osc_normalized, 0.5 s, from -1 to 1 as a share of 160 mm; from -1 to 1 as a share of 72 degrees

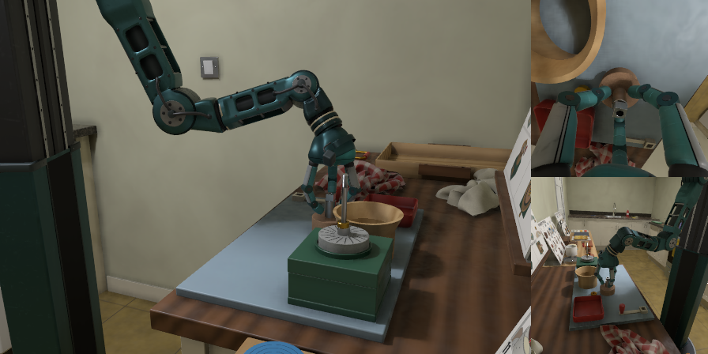R 519 -70 70, 0 -1 -100, -77 64 0, 30, tips 0 -23 152, 20 12 152, -20 11 153. Base. Camera 411 -966 380, -3 96 -27, 100 2 -2

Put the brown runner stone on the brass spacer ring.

[0.000, 0.002, 0.001, 0.000, 0.000, 0.000, 0.95, 0.000, 0.054, -0.014, -0.061, -0.036, -0.024, 0.068, -0.038, -0.026, 0.000, 0.000, 0.000]
